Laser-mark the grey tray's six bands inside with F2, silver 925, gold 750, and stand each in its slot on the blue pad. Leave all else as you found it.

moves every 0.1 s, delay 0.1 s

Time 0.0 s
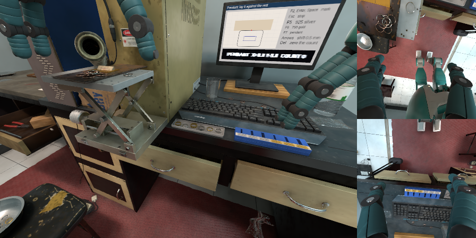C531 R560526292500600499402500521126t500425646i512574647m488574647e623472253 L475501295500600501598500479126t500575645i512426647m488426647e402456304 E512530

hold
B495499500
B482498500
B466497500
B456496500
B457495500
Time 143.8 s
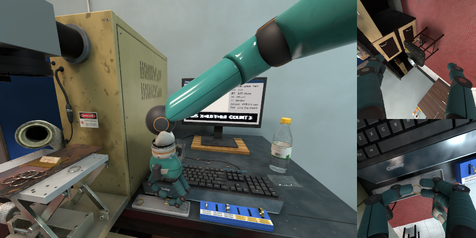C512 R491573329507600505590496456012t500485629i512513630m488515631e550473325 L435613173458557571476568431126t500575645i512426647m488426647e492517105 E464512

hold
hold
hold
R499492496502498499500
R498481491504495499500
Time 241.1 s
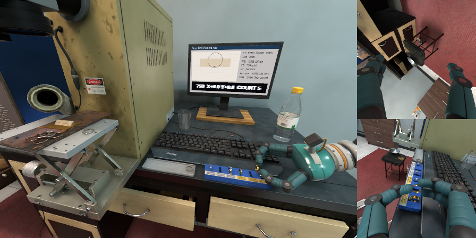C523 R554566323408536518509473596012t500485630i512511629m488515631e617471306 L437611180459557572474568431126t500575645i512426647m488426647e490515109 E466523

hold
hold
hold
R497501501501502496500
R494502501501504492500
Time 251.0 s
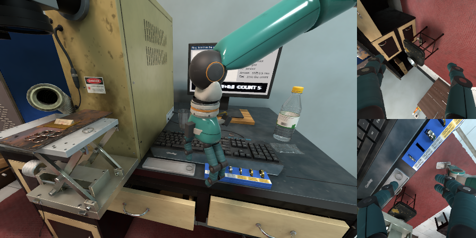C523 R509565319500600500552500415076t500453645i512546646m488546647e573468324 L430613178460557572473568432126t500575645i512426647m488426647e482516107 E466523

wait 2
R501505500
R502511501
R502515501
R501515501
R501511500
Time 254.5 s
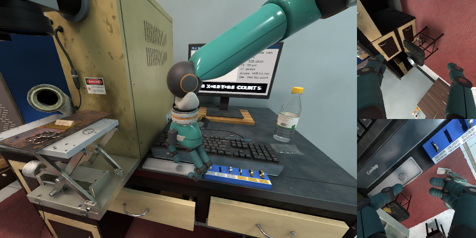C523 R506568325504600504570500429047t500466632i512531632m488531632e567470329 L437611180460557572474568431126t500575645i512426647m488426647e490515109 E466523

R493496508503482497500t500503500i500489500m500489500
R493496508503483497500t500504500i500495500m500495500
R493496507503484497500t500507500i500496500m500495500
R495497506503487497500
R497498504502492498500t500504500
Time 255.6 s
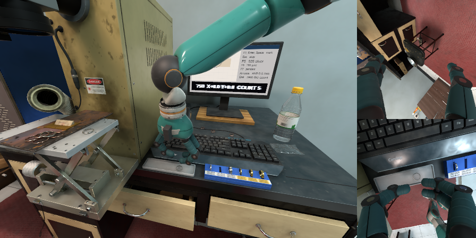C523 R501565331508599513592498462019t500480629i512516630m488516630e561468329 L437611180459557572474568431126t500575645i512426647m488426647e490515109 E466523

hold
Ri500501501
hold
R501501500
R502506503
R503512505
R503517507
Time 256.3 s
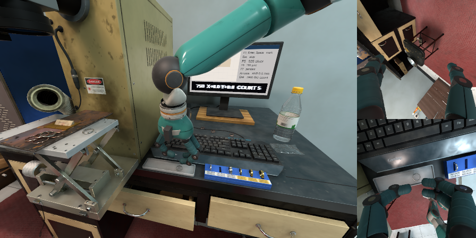C523 R502566331507599513592498462018t500482630i512517631m488517631e561469329 L437611180459557572474568431126t500575645i512426647m488426647e490515109 E466523

R504518508
R502514505
R501510502
R500507501e497501500
R500506500
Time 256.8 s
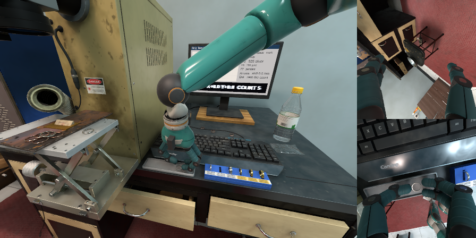C523 R503574334508599513592498462018t500482630i512517631m488517631e560474329 L437611180459557572474568431126t500575645i512426647m488426647e490515109 E466523

R500504500
hold
R500500500
hold
Rt500504500i500496500m500496500
Rt500502499i500499499m500499499
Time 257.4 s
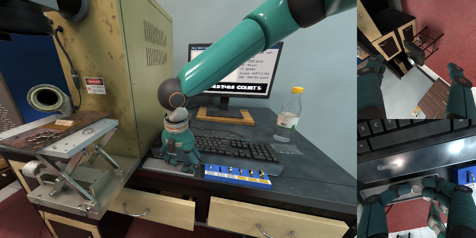C523 R503576334507599513592498462018t500482630i512517631m488517631e560474329 L437611180459557572474568431126t500575645i512426647m488426647e490515109 E466523

Rt500503498i500497498m500497498
Rt500503498i500497499m500497499
Rt500502499i500499500m500498500
R500498500t500501500
R500496500
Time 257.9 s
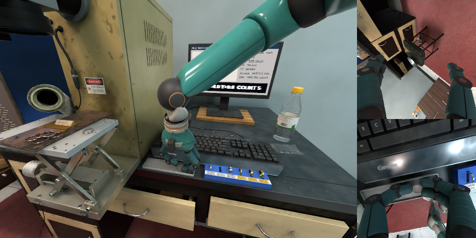C523 R503576334507599513592498462014t500484629i512514630m488516631e560474329 L437611180459557572474568431126t500575645i512426647m488426647e490515109 E466523

R500495500
R500495500
R500493500t500502499
R500492500
R500491500
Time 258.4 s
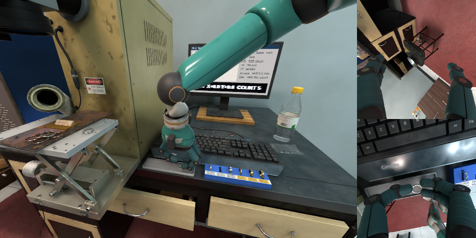C523 R503572334507599513592498462014t500484629i512514630m488516631e560472329 L437611180459557572474568431126t500575645i512426647m488426647e490515109 E466523

R500492500
R500495500
hold
hold
R498493496501499500500
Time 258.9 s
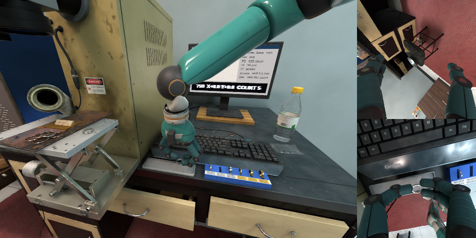C523 R503570334507599513592498462013t500484629i512514630m488516631e561470329 L437611180459557572474568431126t500575645i512426647m488426647e490515109 E466523

R495483491503498500500
R492472484506496500500
R489464479508494500500
R487459476510494500500
R485458475511494499500
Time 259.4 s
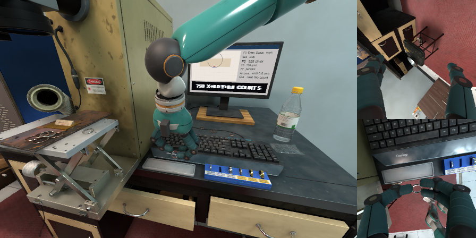C523 R499556326506597524595502469013t500484629i512514630m488516631e560464329 L437611180459557572474568431126t500575645i512426647m488426647e490515109 E466523

R481459476511494499500t500501500i500499500m500497498e473475496
R478460477512494499500t500502499
R475462477514493499500
R471465477514493499500t500501499
R466470479514494498500m500497499
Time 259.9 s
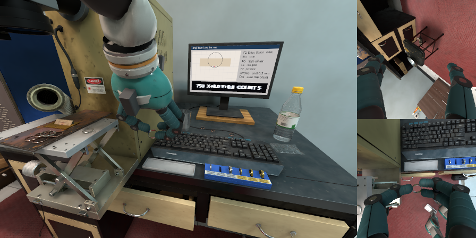C523 R481535312502588547598507482013t500484629i512513630m488516631e538453324 L430613178460557572473568432126t500575645i512426647m488426647e482517107 E466523

R461474480514494497500
R456481482514494495500
R453487483513494494500
R451493485512494492500
R451497487511494491500
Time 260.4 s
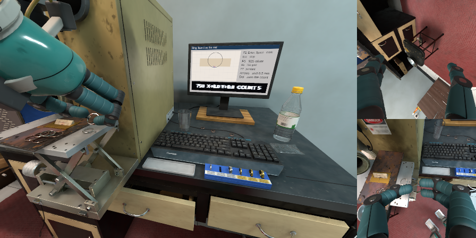C523 R457524302502573568600502495013t500484629i512513630m488515631e509448310 L430613178460557572473568431126t500575645i512426647m488426647e482517107 E466523

R452500492510495491500
R456502499509497491500t500503499
R467506512506499490500i500499500m500497499
R479510524504501491500t500504499
R490510528502499492500m500496498
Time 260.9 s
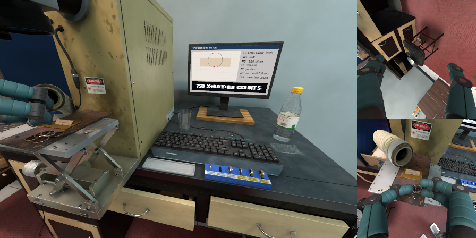C523 R435525303512560579598483498013t500484629i512513630m488515631e487454291 L430613178460557572474568431126t500575645i512426647m488426647e482517107 E466523

R497508524501496492500
R502506520501495493500i500499500m500495498
R503505516501495494500t500502499i500501500m500496498
R501503509500496497500
Ri500501500
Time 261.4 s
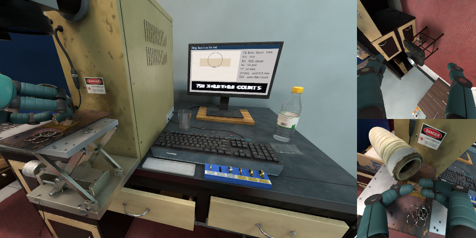C523 R434528314515557581595470504012t500485630i512512630m488516631e486459291 L430613178460557572473568432126t500575645i512426647m488426647e482517107 E466523

R501500501
hold
hold
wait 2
R499500502
R499501504
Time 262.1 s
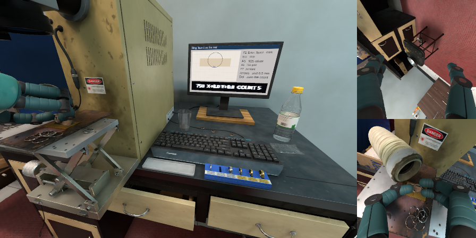C523 R434528314514557581595470505013t500485630i512513630m488516631e487459292 L430613178460557572473568432126t500575645i512426647m488426647e482517107 E466523

R500503505
R500503504
hold
hold
hold
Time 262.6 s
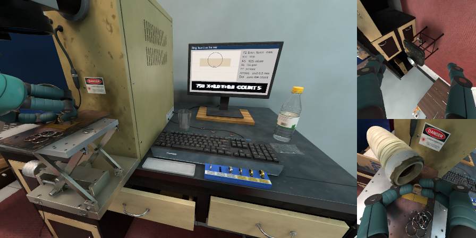C523 R434529316514557581595470505013t500485630i512513630m488516631e487459293 L430613178460557572473568432126t500575645i512426647m488426647e482517107 E466523

Rt500501499m500498499
Rt500500499m500499500
Rt500498500i500502500m500502500
Rt500497500i500503500m500503500
Rt500496500i500504500m500504500
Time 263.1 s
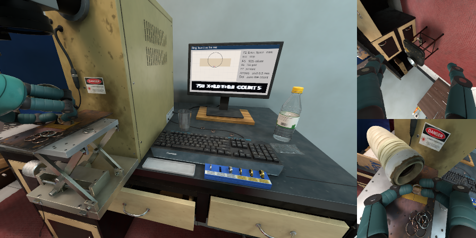C523 R434529316514557581595470505014t500484630i512514630m488516631e487459293 L430613178460557572473568432126t500575645i512426647m488426647e482517107 E466523

Rm500502500
Ri500503501
hold
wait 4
R499498494t500492500i500508500m500507499
R499495486499499500500t500485502i500517504m500516503e497493494
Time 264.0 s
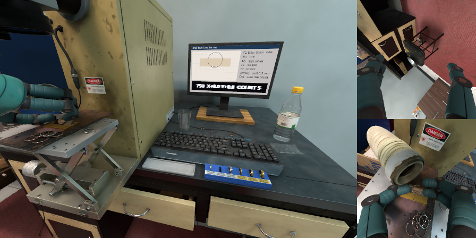C523 R434529316514557581595470505021t500480629i512518631m488519631e487459292 L430613178460557572473568432126t500575645i512426647m488426647e482517107 E466523

R502492478498496500500t500483509i500524515m500523515
R508490474496493501500t500482515i500516514m500516514
R520489473492491503500
R532489477490492506500i500504503m500504503
R542495491490499508500i500503502
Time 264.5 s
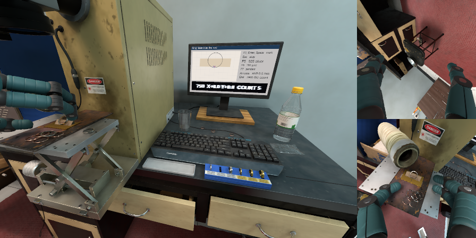C523 R445523307504563578595473517067t500457643i512541645m488541645e497450297 L437611180460557572474568431126t500575645i512426647m488426647e490515110 E466523

R548500506491505509500i500502501
R550504516492508510500t500499500
R550505520492509511500
R547507524492510511500
R543508529492511511500e558500526
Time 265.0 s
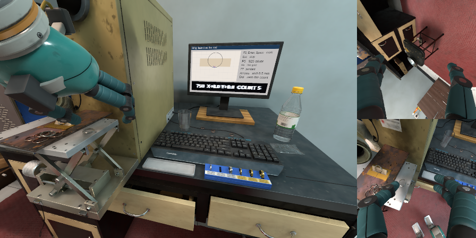C523 R470523309495574567599494514072t500455645i512544646m488544646e521444315 L437611180460557572474568431126t500575645i512426647m488426647e490515109 E466523

R538510535492511511500
R534511539493511511500
R530512542494510511500
R526513545494510511500
R523514545496510511500
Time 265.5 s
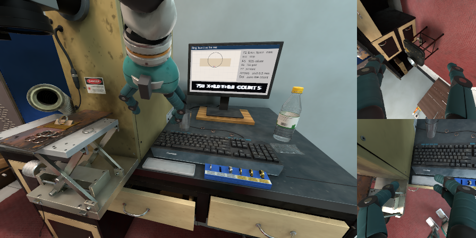C523 R482530324492581558599514494073t500454646i512544646m488544646e548448324 L430613178460557572473568432126t500575645i512426647m488426647e482517107 E466523

R521515546498511511500
R520515546500511511500
R519515547502511510500
R517516546504511510500
R516517546505512510500
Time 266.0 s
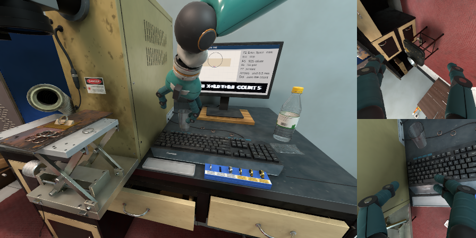C523 R495539352486581557589535472073t500454646i512544646m488544646e569455324 L430613178460557572473568432126t500575645i512426647m488426647e482517107 E466523

R515517545506512510500
R514517544506511509500
R512518536505509507500e498514502
R508519526504507506500
R504520514
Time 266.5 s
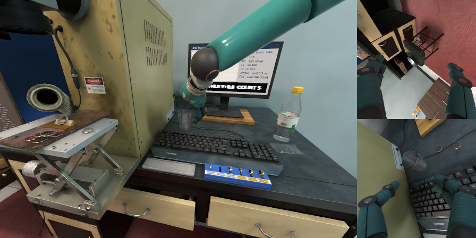C523 R503549376486573567574553458073t500454646i512544646m488544646e572464324 L430613178460557572473568431126t500575645i512426647m488426647e482517107 E466523

R501519504501501501500
R500511500
R500504499
hold
hold
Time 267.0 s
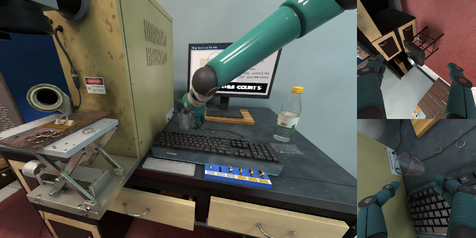C523 R504556379486571569571556457073t500454646i512544646m488544646e571469325 L430613178460557572473568432126t500575645i512426647m488426647e482517107 E466523

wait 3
R498505500
R498511500
R499513501
R500511501
R500508500
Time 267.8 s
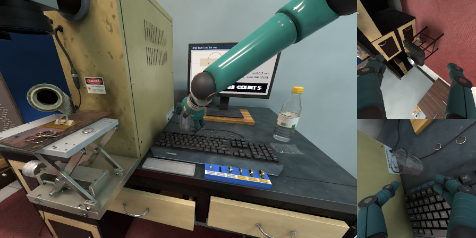C523 R504560379486571569571556457073t500454646i512544646m488544646e569472325 L430613178460557572473568431126t500575645i512426647m488426647e482517107 E466523

R500506500
R500503500
hold
R500496500
R499491500500501500500m500500501
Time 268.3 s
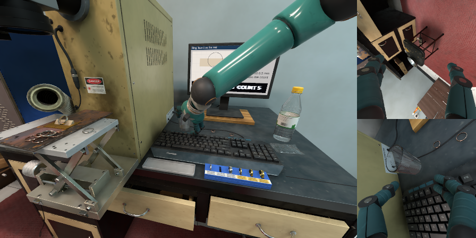C523 R504563379486571569571556457073t500454646i512544646m488544646e568474325 L430613178460557572473568432126t500575645i512426647m488426647e482517107 E466523

R492489503500505500500
R484491506500509500500
R477493508500513500500
R474495509500516500500
R476497508500516500500
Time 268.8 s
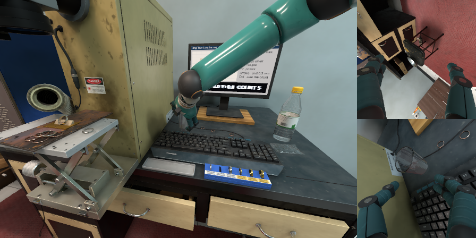C523 R498558382495571570565556448073t500454646i512544646m488544647e560473327 L430613178460557572473568431126t500575645i512426647m488426647e482517107 E466523

R481498507500513500500
R490500504500507500500
R497500501
hold
hold
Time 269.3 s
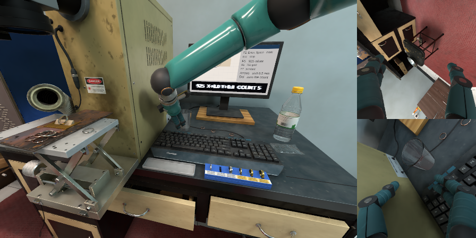C523 R490557385508571570554556437073t500454646i512544646m488544647e547477326 L430613178460557572473568431126t500575645i512426647m488426647e482517107 E466523

R500504500
R500507500
R500510500
R500510500
R500509500
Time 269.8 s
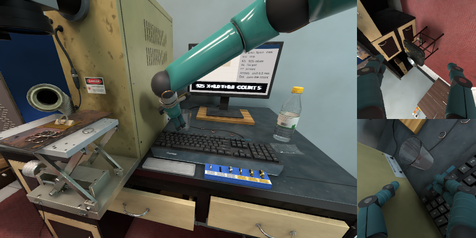C523 R490560385508571570554556437073t500454646i512544646m488544647e546478326 L430613178460557572473568432126t500575645i512426647m488426647e482517107 E466523

R500506500
hold
Rm500500499
R500496500
R500491500m500501499
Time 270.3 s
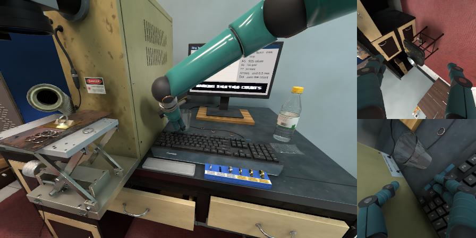C523 R490563384508571570554556437072t500454646i512544646m488543647e546480326 L430613178460557572473568432126t500575645i512426647m488426647e482517107 E466523

R499487500
R500487500m500501500
R500492500
hold
R500500500
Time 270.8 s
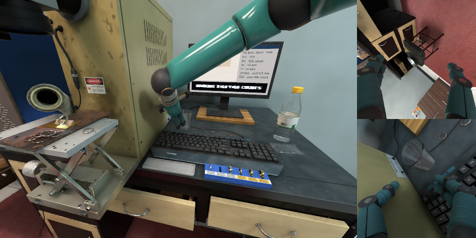C523 R490557384508571570554556437073t500454646i512544646m488544646e547477326 L430613178460557572473568432126t500575645i512426647m488426647e482517107 E466523

hold
R500498500t500504496i500496494m500495494
R500490500t500508491i500488484m500487484
R501481496500499499500t500511486i500488485
R506476482497495498500t500511487i500490490m500490490e516477501
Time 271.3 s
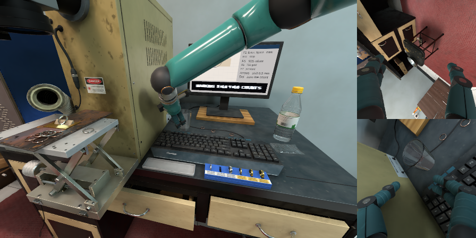C523 R490556384508571570554556437062t500459642i512538640m488537640e548476327 L430613178460557572473568431126t500575645i512426647m488426647e482517107 E466523

R512477466494490497500t500508492i500490497m500490497e527472500
R514480456492487496500i500489500m500488500
R513483451492486495500t500503499i500493500m500493500
R507483449493485493500t500505500i500495500m500495500
R498482449494485492500t500509501i500496500m500497500
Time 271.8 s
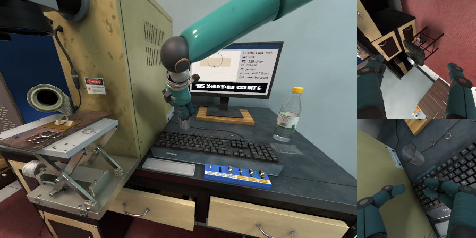C523 R502542368500577563569546444034t500471629i512522631m488521631e568461329 L437611180459557572474568431126t500575645i512426647m488426647e490515110 E466523

R490482450496485492500t500505501
R483482451497485492500t500504500
R477482453499485491500t500503500
R473482455500486491500t500501499i500498499m500498499e461486498
R469484457502487491500t500502500i500500499m500499500
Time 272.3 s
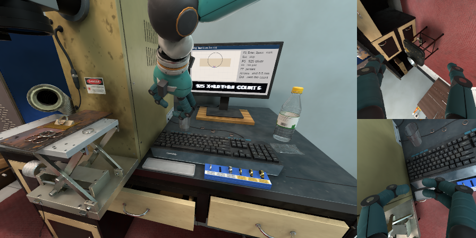C523 R497533344495582558587533462023t500478630i512518631m488518631e564453328 L437611180459557572474568431126t500575645i512426647m488426647e490515109 E466523

R466486459503488490500
R462488461504489489500i500501500m500501500
R459490465506491490500t500501500
R456492466507492490500
R454493468508493489500
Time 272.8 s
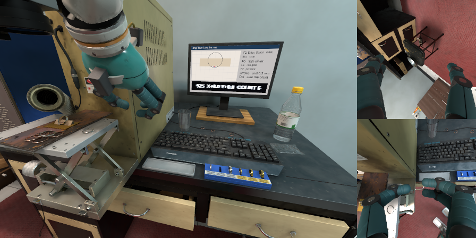C523 R470526317497578562598515487021t500480630i512518630m488518630e527450320 L430613178460557572473568431126t500575645i512426647m488426647e482517107 E466523

R452495470509494489500
R453498474510494489500
R453500478509495489500e448501452
R456501486507496489500e457499452
R465504505502498490500e474506470
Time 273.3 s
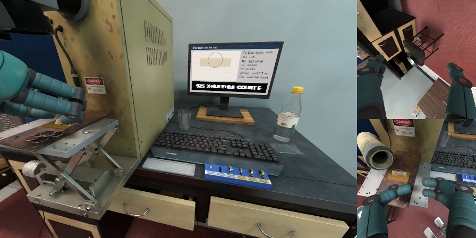C523 R444524302505567574600494499020t500481630i512518630m488518630e494451299 L430613178460557572473568431126t500575645i512426647m488426647e482517107 E466523

R479510523496501491500
R492511530492502495500
R499511526490501498500
R501508520490499500500
R502506515491498501500
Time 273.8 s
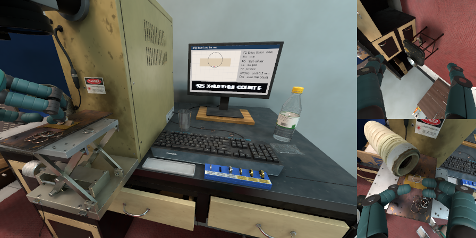C523 R440527313515571569598480500020t500481630i512518630m488518630e496454297 L437611180459557572474568431126t500575645i512426647m488426647e490515109 E466523

R502504509495499501500
hold
hold
R499499500500500500500
hold
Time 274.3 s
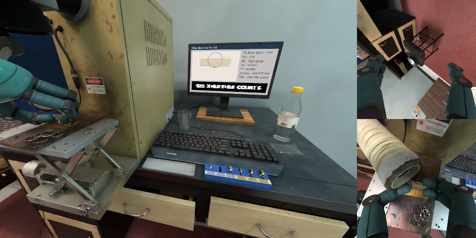C523 R441529317513576563598481503020t500481630i512518630m488518630e499455301 L437611180459557572474568431126t500575645i512426647m488426647e490515109 E466523

R500500500
hold
hold
R501500502
R501500503
R501501504
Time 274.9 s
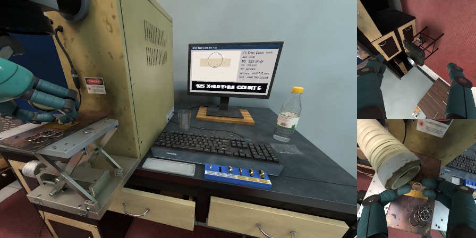C523 R441529318513576563598481503020t500481630i512518630m488518630e499455301 L437611180459557572474568431126t500575645i512426647m488426647e490515109 E466523

R501501503
hold
hold
Rt500504499i500496500m500496500
Rt500505499m500495500
Rt500505500i500495500
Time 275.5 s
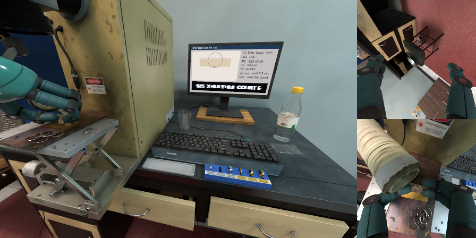C523 R441529318513576563598481503017t500483629i512516630m488517630e500455302 L437611180459557572474568431126t500575645i512426647m488426647e490515109 E466523

Rt500499500i500500501m500499500
Rt500500499i500500499m500498499
Rt500502498i500499499m500497498
Rt500504498i500497498m500496498
R500499499i500497499
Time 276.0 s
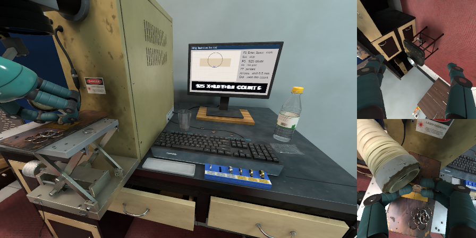C523 R441529318513576563598481503014t500484629i512514630m488515631e500455302 L437611180459557572474568431126t500575645i512426647m488426647e490515109 E466523

R500497497
R499496492502500500500
R498495487505500499500
R497495484510500499500m500495498
R498494482515500500500
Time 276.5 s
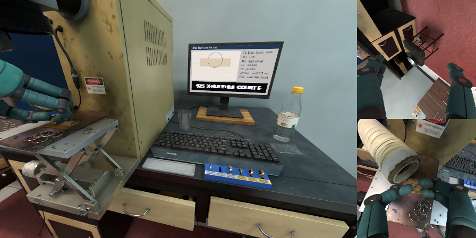C523 R441527314514573567598480502012t500484629i512511629m488515631e498454299 L437611180459557572474568431126t500575645i512426647m488426647e490515109 E466523

R502492475513500503500
R506490470509498505500
R508490473504498506500e498486493
R507492479500498505500
R504496489499499503500
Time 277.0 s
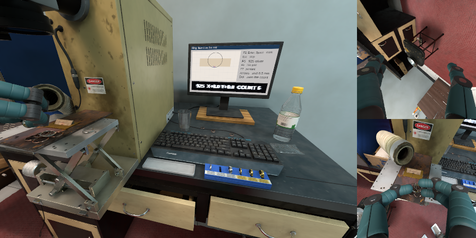C523 R436524300508561579599486501012t500484629i512511629m488516631e486452290 L430613178460557572473568432126t500575645i512426647m488426647e482517107 E466523

R501499496
hold
R500500500
R502500501500499500500
R508500505498496503500
R516499509496493506500
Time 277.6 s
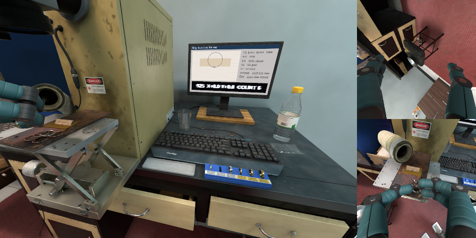C523 R437523297505561579599489502012t500484629i512511629m488516631e487450290 L430613178460557572473568432126t500575645i512426647m488426647e482517107 E466523

R525498513495491509500
R530498516494489511500
R531499517493488511500
R531500518493488511500
R532501521493488511500
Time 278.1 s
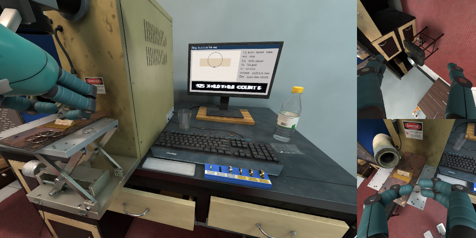C523 R448522303483567572598505518012t500484629i512511629m488516631e507443307 L430613178460557572473568432126t500575645i512426647m488426647e482517107 E466523

R532502525493488511500
R532504531493488510500
R532506536494487510500
R530509540495487509500
R528512542496488508500
